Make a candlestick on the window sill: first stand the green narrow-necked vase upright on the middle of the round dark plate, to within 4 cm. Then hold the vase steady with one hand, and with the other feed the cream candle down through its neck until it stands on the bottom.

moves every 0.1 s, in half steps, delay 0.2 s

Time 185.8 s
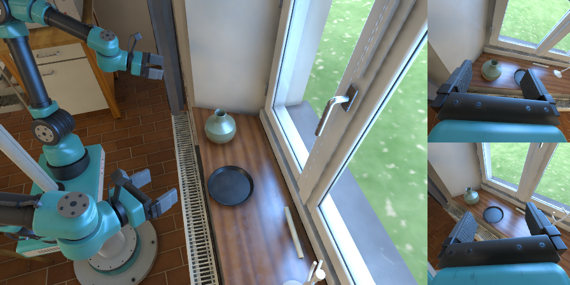C551 R463640333568524569573480435094 L443655474594531510513492401094

hold
L506506500501500502500
L516516500500500506500
L531532498501500510500
L542546495501500512500
L552558494500500516500
L561568496500500521500
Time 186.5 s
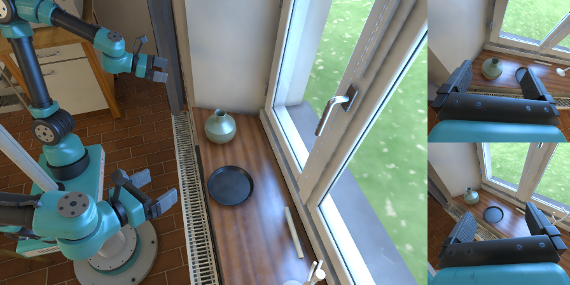C551 R463640333568524569573480435094 L449662474592537510513493401094

L565576496500500523500
L567578496500500523500
L565576496501500520500
L566578500501500520500
L565578501501500520500
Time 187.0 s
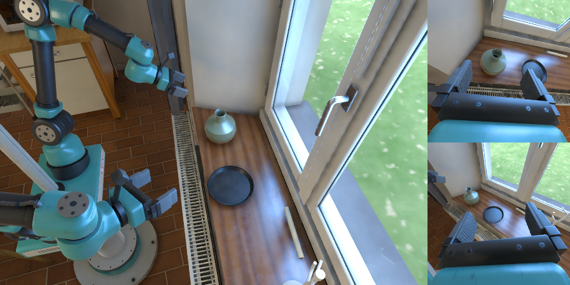C551 R463640333568524569573480435094 L467682473583555510515497401094

L565576503499498519500
L567576502500500516500
L566574505500500515500
L560566506500500508500
L556556507
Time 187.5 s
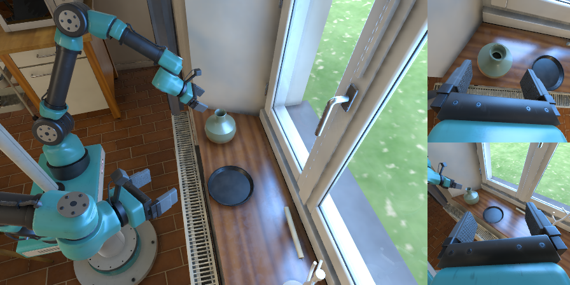C551 R463640333568524569573480435094 L485703473572568511515500401094

L545544504500500500500
L530532504
L518518503500500500500
hold
hold
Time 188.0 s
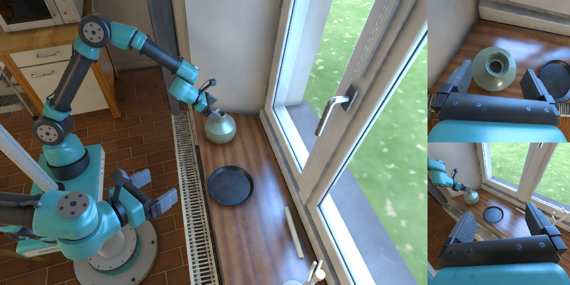C551 R463640333568524569573480435094 L496714475571569511516500401094

hold
hold
L506510500
L513520503
L518530503
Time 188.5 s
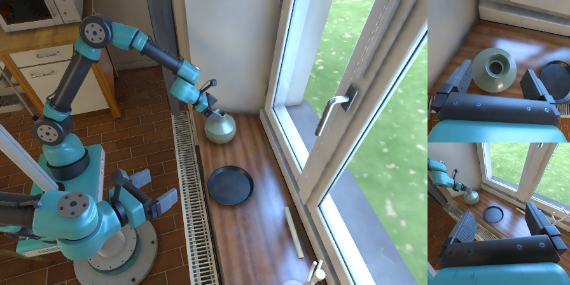C551 R463640333568524569573480435094 L496714475571569511515500401094

L520530505500500500484
L522532504
L522528506
L520522505
L513514503
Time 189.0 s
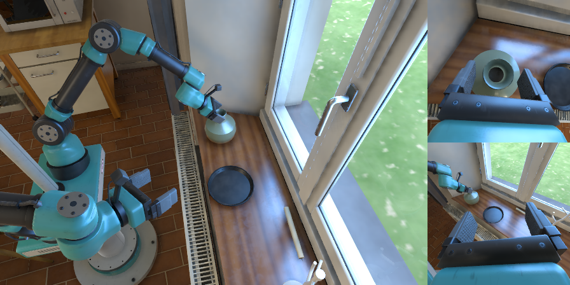C551 R463640333568524569573480435094 L502723476571570511515500401078

L506508500
hold
hold
L500498500500500500460
L500500500500500500460
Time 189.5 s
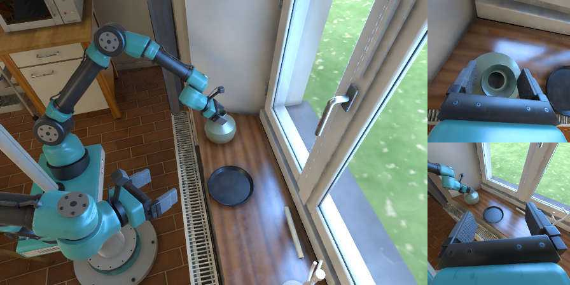C551 R463640333568524569573480435094 L503725476571570511515500401078

L501500502500500500460
L500500500500500500460
L500500500500500500460
L500500500500500500490
L500498500500500500490
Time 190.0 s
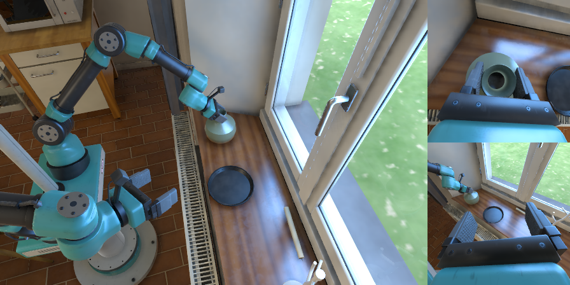C551 R463640333568524569573480435094 L503725476571570511515500401055

L500492500500500500490
L500484500
L499472498
L501464496
L500458492
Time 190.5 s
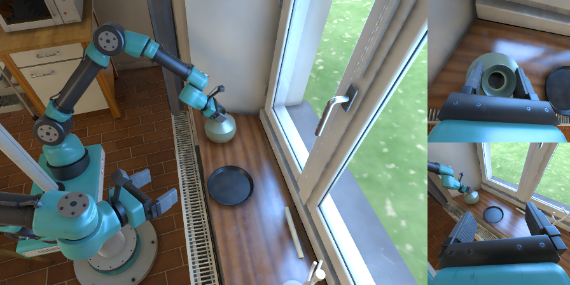C551 R463640333568524569573480435094 L503722476571570511515500401055

L500462492
L500470492
L502480491
hold
hold
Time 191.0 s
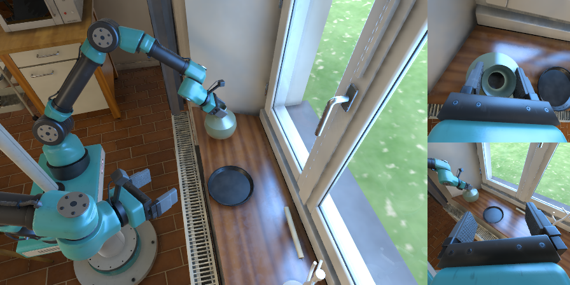C551 R463640333568524569573480435094 L504714474571570511515500401055

hold
R511510501501504504460 L501496489500502500500
R525524501504510505460 L502494477500504500500
R540542501507516509462 L504494463500506500500
R552554500508522514500 L506494453500508500500
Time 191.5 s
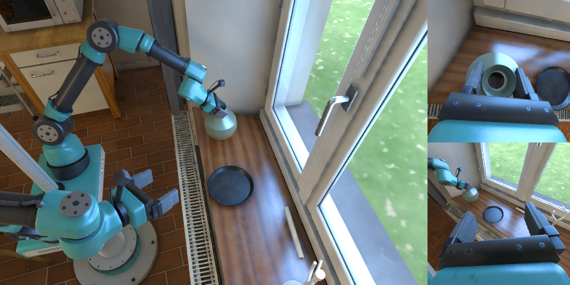C551 R466642334570525567571482432082 L504713472571570510514500401055

R563566501507528517500 L508494440500510500500
R571574501507530519500 L509492429500512500500
R573576503505532519500 L512494424500512500500
R575576500505534519500 L513494420500512500500
R573578501503534520500 L511496418500512500500
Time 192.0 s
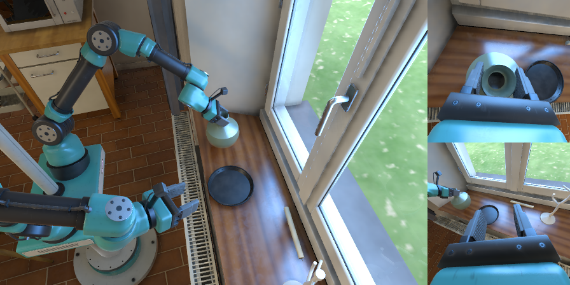C551 R483660334580533550553497416053 L507712455572570503504500400055

R573578501501532518500 L511498418500512500500
R571576501501532518500 L511498418499512498500
R571574501501534518500 L511500418499512498500
R568570500498534515500 L509500421500512500500
R566568500498532515500 L510502423500512500500
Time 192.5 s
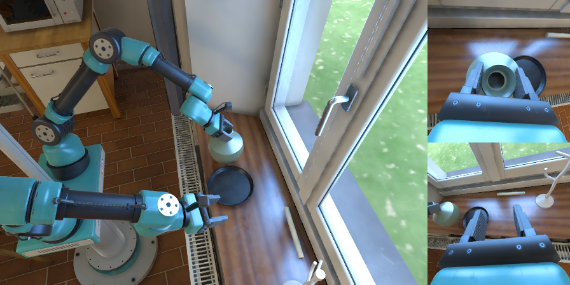C551 R503681334585546525525507403053 L510712432572569495493500400055

R562566499498532515500 L510504423500512500500
R564568499496534516500 L511504420500514500500
R564566499496536516500 L512508422500514500500
R564566499497536513500 L511512426500514500500
R562564497497536513500 L507516436500512500500
